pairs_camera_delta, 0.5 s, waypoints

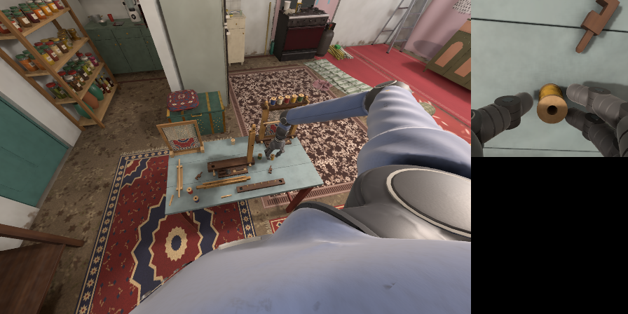R 285 -8 1190, -3 60 80, -98 15 -15, 37, tips 0 -31 177, 15 29 178, -15 29 178. Base. Head -23 53. Camera 997, 0 -59 -81

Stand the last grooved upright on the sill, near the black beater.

position x=-39 y=+34 z=-74 rotation rx=+0.2 ry=-9.5 rz=-13.5 grip=+19 thumb thumb_x=+0 thumb_y=-9 thumb_z=+0 index index_x=+0 index_y=+10 index_z=+0 middle middle_x=+0 middle_y=+9 middle_z=-1 | base forward=+0 left=+0 turn_left=+0.1 | head pan=+0.1 tilt=+0.0
